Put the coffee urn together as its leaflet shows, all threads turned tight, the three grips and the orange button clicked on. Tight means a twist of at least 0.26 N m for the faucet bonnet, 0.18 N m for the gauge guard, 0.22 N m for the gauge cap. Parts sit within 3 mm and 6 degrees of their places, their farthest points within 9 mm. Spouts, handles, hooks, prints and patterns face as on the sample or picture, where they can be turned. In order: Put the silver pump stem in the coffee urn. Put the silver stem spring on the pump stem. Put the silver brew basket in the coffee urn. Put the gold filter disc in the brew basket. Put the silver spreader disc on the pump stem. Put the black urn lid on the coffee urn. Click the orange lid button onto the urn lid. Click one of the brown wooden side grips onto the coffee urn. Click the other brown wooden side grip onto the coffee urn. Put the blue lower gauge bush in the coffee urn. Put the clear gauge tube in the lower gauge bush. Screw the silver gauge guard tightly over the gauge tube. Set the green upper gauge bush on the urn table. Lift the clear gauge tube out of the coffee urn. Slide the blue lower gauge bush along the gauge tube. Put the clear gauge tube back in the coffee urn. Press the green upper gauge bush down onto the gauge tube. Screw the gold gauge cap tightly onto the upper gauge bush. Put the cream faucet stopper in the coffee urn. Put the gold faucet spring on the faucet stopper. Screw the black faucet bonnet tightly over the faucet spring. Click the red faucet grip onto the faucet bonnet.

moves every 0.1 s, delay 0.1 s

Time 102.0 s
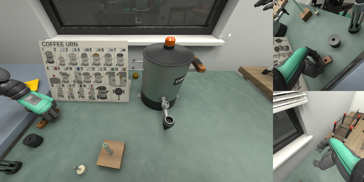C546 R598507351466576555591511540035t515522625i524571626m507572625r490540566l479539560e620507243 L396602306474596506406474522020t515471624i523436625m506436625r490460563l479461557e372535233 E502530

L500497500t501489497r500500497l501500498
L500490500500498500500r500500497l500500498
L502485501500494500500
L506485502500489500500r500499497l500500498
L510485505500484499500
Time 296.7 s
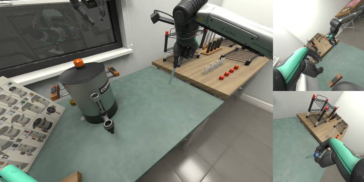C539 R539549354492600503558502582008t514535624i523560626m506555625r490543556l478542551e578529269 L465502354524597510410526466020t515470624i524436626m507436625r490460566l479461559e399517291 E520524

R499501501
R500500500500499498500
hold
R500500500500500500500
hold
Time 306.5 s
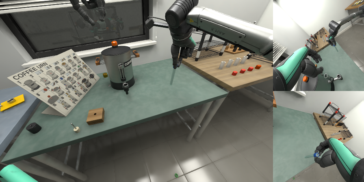C539 R539549355500600500556500583009t514534624i524559625m506556625r490543556l478542551e575527270 L465502355524597510410526466020t515470624i524436626m507436625r490460566l479461559e399518292 E520524

B497497503
B498499502
B499499503
B498497508
B497492517
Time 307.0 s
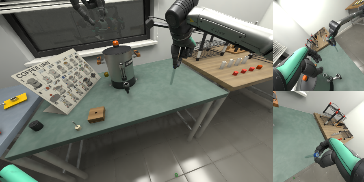C539 R539550355500600500556500583009t514534624i524559625m507556625r490543556l478542551e576527270 L465502355524597510410526466020t515470624i524436626m507436625r490460566l479461559e400518292 E520524

B496488527
B495484536
B494481545
Rt504513497m499497499 B492477553
B491474561
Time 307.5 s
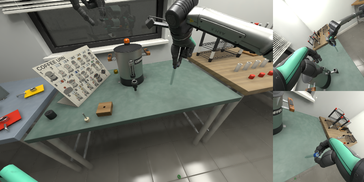C539 R539550355500600500556500583009t514534624i524559625m506556625r490543556l478542551e576527269 L465502355524597510410526466020t515470624i524436626m507436625r490460566l479461559e400518294 E520524

B491471567
B491469574
B490467579
B489465583
B489463585
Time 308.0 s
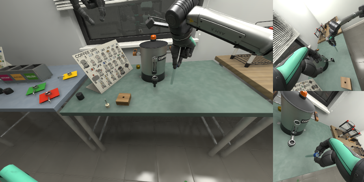C539 R539550355500600500556500583009t515534625i524559625m506555625r490543556l478542551e576527268 L465502355524597510410526466020t515470624i524436626m507436625r490460566l479461559e401518295 E520524

B489462587
B489462588
B488462588
B489463587
B489464585
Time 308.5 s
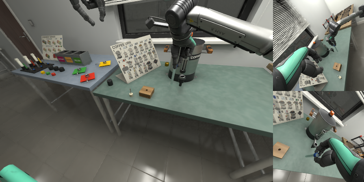C539 R539550355500600500556500583009t515534625i524559625m506555625r490543556l478542551e576527268 L465502355524597510410526466020t515470624i524436626m507436625r490460566l479461559e401518295 E520524

B490465582
B489467577
Rt503514495m501499499 B490469571
B491472565
B492475559
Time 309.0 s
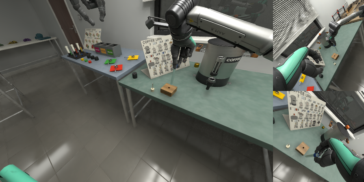C539 R539549355500600500556500583009t515534624i524559625m506555625r490543556l478542551e576528269 L465502355524597510410526466020t515470624i524436626m507436625r490460566l479461559e400518295 E520524

B493479551
B494482542
B495486533
B496490524
B498494515
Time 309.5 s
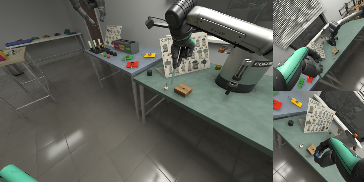C539 R539549355500600500556500583009t515534624i524559625m507556625r490543556l478542551e576527269 L465502355524597510410526466020t515470624i524436626m507436625r490460566l479461559e400518293 E520524

hold
hold
hold
hold
hold
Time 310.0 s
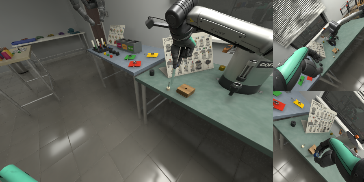C539 R539550355500600500556500583009t515534624i524559625m507556625r490543556l478542551e576527269 L465502355524597510410526466020t515470624i524436626m507436625r490460566l479461559e399518291 E520524

R503506493500498500500
R506515487500497500500
R510525480500495500500
R512530475500493500500
R514533471500492500500
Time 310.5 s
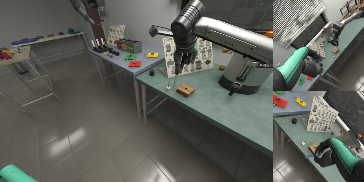C539 R542557350500600500552499586009t515534624i524559625m507556625r490543556l478542551e582531267 L465502355524597510410526466020t515470624i524436626m507436625r490460566l479461559e399518291 E520524

R514534470499491500500t502516495i498487495m499497499
R513534470499491501500t502518494i497486495m499496499
R513535471499492501500t503520493i497485494m500495498
R513535471500492500500
R514534471500492500500
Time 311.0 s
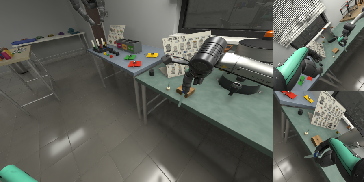C539 R549574335500600500539500592008t513535624i524559625m506556625r490543556l478542551e600542255 L465502355524597510410526466020t515470624i524436626m507436625r490460566l479461559e399518291 E520524

R514534471499492500500t505519493
R514534471499492500500
R513534471499492500500
R513534471500492500500
R513534471500491501500
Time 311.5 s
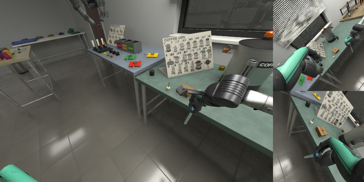C539 R556592321500600500525500597008t514535624i525559625m507556625r490543556l478542551e611549239 L465502355524597510410526466020t515470624i524436626m507436625r490460566l479461559e399518291 E520524

R514535471500492500500
R513537475499494500500
R512539479499495500500
R512541482500496501500
R512542482500496500500
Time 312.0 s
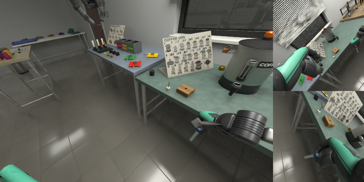C539 R563611308500600500513500599008t514535624i525559625m507556625r490543556l478542551e618553223 L465502355524597510410526466020t515470624i524436626m507436625r490460566l479461559e399518291 E520524

R512542482500497500500
R512542483500497500500
R513542483501497500500
R512542483501496500500
R512541483500497500500
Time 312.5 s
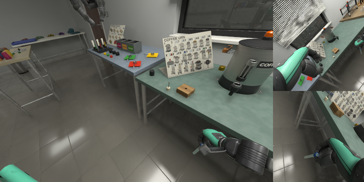C539 R569632300500600500508500600008t514535624i525559625m507556625r490543556l478542551e619557213 L465502355524597510410526466020t515470624i524436626m507436625r490460566l479461559e399518291 E520524

R511540483500497500500
R510534485500497500500
R509528488t506519493i496484493
R507523491500498500500e496512490
R505523491500498500500e491525480
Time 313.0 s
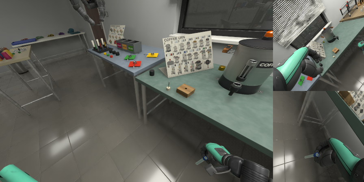C539 R574650293500600500503500600008t515535624i525559625m507555625r490543556l478542551e618561208 L465502355524597510410526466020t515470624i524436626m507436625r490460566l479461559e399518291 E520524

R506526489500498500500e485533471
R508528488500498500500e483532471
R510529486501498500500e481528472
R511534482e479527472
R512538479500499500500e477525473
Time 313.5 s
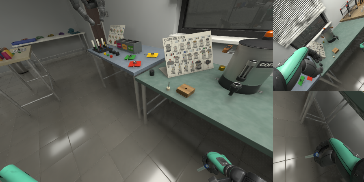C539 R578664287500600500499500600008t515534624i524559625m507555625r490543556l478542551e612575196 L465502355524597510410526466020t515470624i524436626m507436625r490460566l479461559e399518291 E520524

R512540476e478522477
R513539475e480518481
R513538475e483514485
R513537476e485512490
R513538476
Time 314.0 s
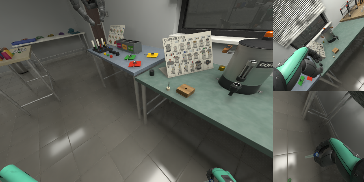C539 R585684276499600500498500600008t515534624i524559625m507555625r490543556l478542551e602585185 L465502355524597510410526466020t515470624i524436626m507436625r490460566l479461559e399518291 E520524

R513538476
R513538476t503519493
R512537476
R513537476
R512534478
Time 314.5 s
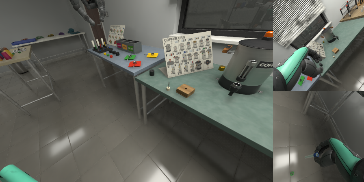C539 R591703264499600500498500600008t515534624i524559625m507555625r490543556l478542551e596590185 L465502355524597510410526466020t515470624i524436626m507436625r490460566l479461559e399518291 E520524

R510527483
R506517489
R502508495
R501502498
hold
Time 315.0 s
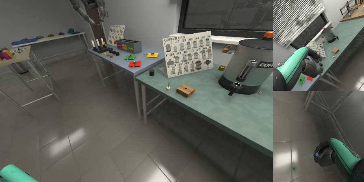C539 R595713257500600500498500600008t515534624i524559625m507555625r490543556l478542551e593594189 L465502355524597510410526466020t515470624i524436626m507436625r490460566l479461559e399518291 E520524

hold
E499501
E486508
E460521
E425538
E391555
E365569
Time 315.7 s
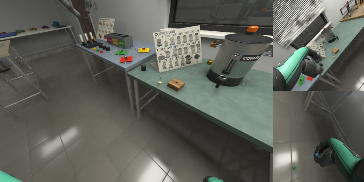C543 R591712269500600500487500599008t515534624i524559625m507555625r490543556l478542551e596592201 L450501350523597513414526456020t515470624i524436626m507436625r490460566l479461559e393516280 E513528

E351576
E351576
E365569
E392555
E429536
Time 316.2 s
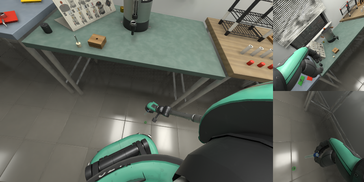C562 R543706322500600500427500568008t515534624i524559625m507555625r490543556l478542551e590586273 L382494296510597524462526411020t515470624i524436626m507436625r490460566l479461559e382510205 E472549

hold
hold
hold
hold
hold
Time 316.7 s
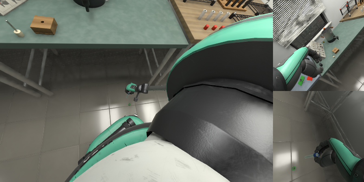C565 R519705331500600500413500549008t515534624i524559625m507555625r490543556l478542551e577585295 L370493268503597526484526405020t515470624i524436626m507436625r490460566l479461559e392509179 E458556

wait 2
R501503499 L500504501e497509504
R501511498e501510501 L499512502e493522511
R502520497e503519501 L498523503499500499500e490536517
R502527498499500499500e503526502 L497530503e489543519
R501530499e500529501 L498532503499501499500e489546518
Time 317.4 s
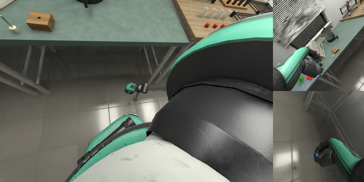C566 R521705329500600500413500549008t515534624i524559625m507555625r490543556l478542551e578585294 L371494267504597526484526405020t515470624i524436626m507436625r490460566l479461559e390513181 E458556

R500527499e501527501 L500527501e490541516
R500522500e504525500 L501522500e491536516
R501521500e505524500 L501520499e492534515
R500521500e505523500 L501521500e492533515
R499520501e505523501 L501520500e492532516
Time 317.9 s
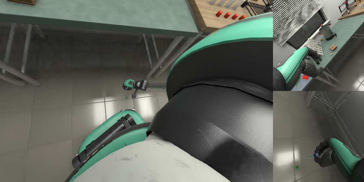C567 R528702322501600499414501550008t515534624i524559625m507555625r490543556l478542551e585582287 L375492264505597525483526405020t515470624i524436626m507436625r490460566l479461559e390517185 E458556

R500519502e506523500 L501519499e492531517
R499518502e506523500 L502517498e492532520
R497514503501500501500e508521499 L503512498e493528523
R497507503e509515499 L503504497500500501500e495519522
R498500503501500501500 L503498497e498508514
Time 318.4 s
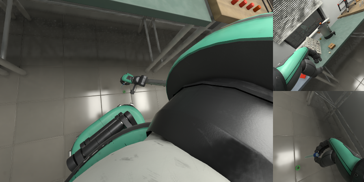C567 R534695316501600499415501552008t515534624i524559625m507555625r490543556l478542551e594577279 L381485260505597525481526405020t515470624i524436626m507436625r490460566l479461559e389517190 E458556

L503496497e500501505
hold
L500502500500500500500
hold
hold
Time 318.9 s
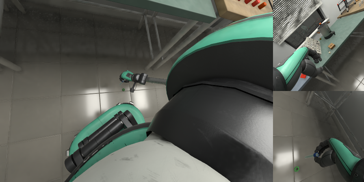C567 R534692316500600500415500553008t515534624i524559625m507555625r490543556l478542551e596575277 L383480258504597525480526405020t515470624i524436626m507436625r490460566l479461559e389515193 E458556

hold
R502504498
R505508496500500499500
R509513494500500498500
R511516493500499498500
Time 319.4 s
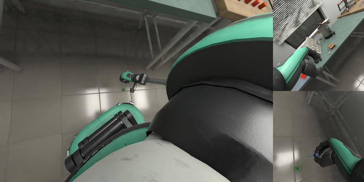C567 R535693315500600500415500553008t515534624i524559625m507555625r490543556l478542551e596575277 L383480258504597526480526405020t515470624i524436626m507436625r490460566l479461559e390515193 E458556

R512517492500499498500
R512518492501500497500
R513518492
R512517492500500498500
R510514495500500498500
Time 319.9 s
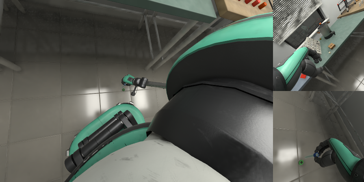C567 R541702311504600501415503552008t515534624i524559625m507555625r490543556l478542551e592579274 L383480258504597526480526405020t515470624i524436626m507436625r490460566l479461559e389515193 E458556

R507510495500500498500
R505505498
hold
R500500500 L500500500
hold
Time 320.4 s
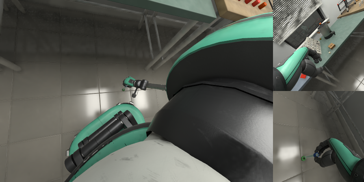C567 R544706310506600501415505552008t515534624i524559625m507555625r490543556l478542551e590581273 L383480258504597526480526405020t515470624i524436626m507436625r490460566l479461559e389515193 E458556

hold
R500502500
R500504499
R500506499500500499500
R500507499
R501508499501500499500
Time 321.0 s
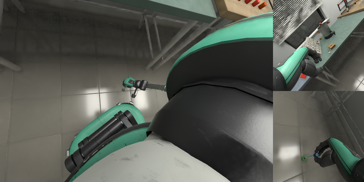C567 R544708309507600501415506552008t515534624i524559625m507555625r490543556l478542551e588582273 L383480258504597526480526405020t515470624i524436626m507436625r490460566l479461559e389515193 E458556

R501508499501500499500
R500507499
R500505500500500499500
R500503499
hold
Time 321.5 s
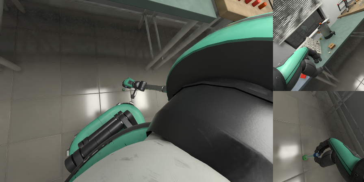C567 R545712309509600501415507552008t515534624i524559625m507555625r490543556l478542551e584585273 L383480258504597526480526405020t515470624i524436626m507436625r490460566l479461559e389515193 E458556

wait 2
R500500500
R500502500
R500503500
R501503500
R501504499
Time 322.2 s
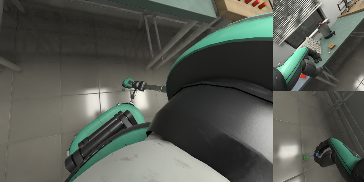C567 R545712309508600502415506552008t514534624i524559625m507555625r490543556l478542551e583585273 L383480258504597526480526405020t515470624i524436626m507436625r490460566l479461559e389515193 E458556

R501505499 L500500500
R500505499
R500504500t505520493i496484494m500497499
R500504499
R501504499
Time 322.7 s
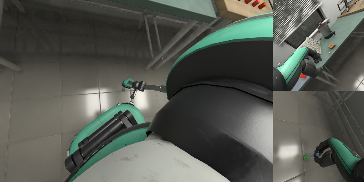C567 R545714309508600502415506552008t514534624i524559625m507555625r490543556l478542551e581586274 L383481258504597526480526405020t515470624i524436626m507436625r490460566l479461559e390515193 E458556

hold
R501502500
hold
hold
hold
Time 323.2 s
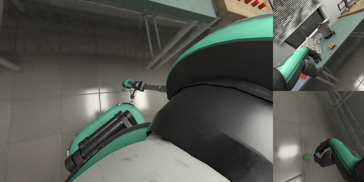C567 R545715309508600501415506552008t515534624i523560626m507555625r490543556l478542551e580587274 L383481258504597526480526405020t515470624i524436626m507436625r490460566l479461559e390515193 E458556

R500500500
R500499500
R500498501
R500497501
R500495500t503520493
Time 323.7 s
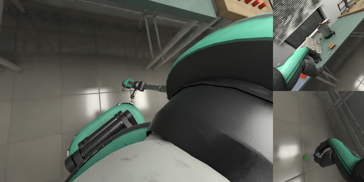C567 R545714309509600501415507552008t515534624i523560626m507555625r490543556l478542551e580586274 L383481258504597526480526405020t515470624i524436626m507436625r490460566l479461559e389515193 E458556

R500494499
R500493499
R500492501
R500493500
R500495500
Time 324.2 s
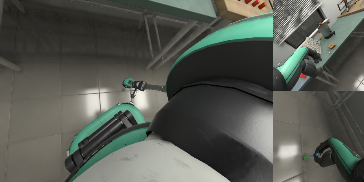C567 R545711309509600501415507552008t514534624i523560626m507555625r490543556l478542551e584585274 L383481258504597526480526405020t515470624i524436626m507436625r490460566l479461559e389515193 E458556

R500497500
hold
hold
hold
R498495500
R496490502500500501500
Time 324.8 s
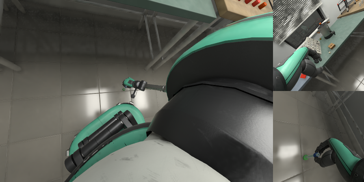C567 R545710309509600501415507552008t514534624i523560626m507555625r490543556l478542551e586584273 L383481258504597526480526405020t515470624i524436626m507436625r490460566l479461559e389515193 E458556

R493483503500500502500
R491479505499500503500
R490477504499500504500
R490477505t503519493i498483493m499496498
R490477504500500503500
